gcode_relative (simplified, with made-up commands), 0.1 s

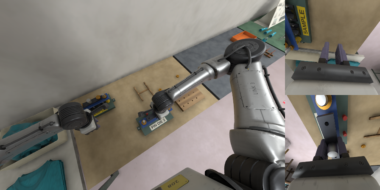R 334 -173 146, 0 0 -100, 99 11 0, 30. L 400 161 196, 0 0 -100, -99 -11 0, 21. Base. Head -24 62. Camera 218 -26 700, 42 -19 -89, -41 -91 0

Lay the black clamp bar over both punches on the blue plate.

T1 G91 G1 X-0.1 Y0.1 Z-2.9 A0.0 B0.0 C0.0 S0.0
